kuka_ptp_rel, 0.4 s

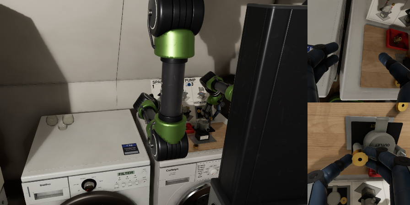R joints -12 27 61 -34 -86 -91, 634 -154 136, 0 10 -99, -27 96 10, 17, tips 0 -18 144, 12 17 146, -12 17 146. L joints 6 -9 102 57 -61 65, 563 174 184, 67 -6 -74, 13 -97 19, 67, tips 0 43 146, 12 -41 146, -12 -42 147. Torso joints 837. Base. Camera -576 375 772, 91 -15 -40, -15 -99 3

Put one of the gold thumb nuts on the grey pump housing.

R: PTP_REL {A1 2.16, A2 8.09, A3 -14.01, A4 14.36, A5 -16.44, A6 43.22}
R: GRIP(2.7)
L: PTP_REL {A1 -0.02, A2 0.05, A3 -0.05, A4 -0.02, A5 0.01, A6 0.03}
L: GRIP(67.7)
